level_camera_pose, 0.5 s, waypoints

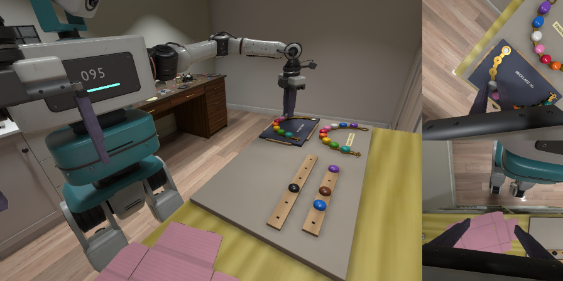R -260 168 250, 0 100 0, 72 0 69, 128. L 312 343 843, 0 100 0, 21 0 -98, 24. Base. Camera 1221, -5 47 88, 99 10 0
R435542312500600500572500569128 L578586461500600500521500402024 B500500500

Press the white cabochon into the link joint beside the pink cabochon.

L578590461500600500521500402000
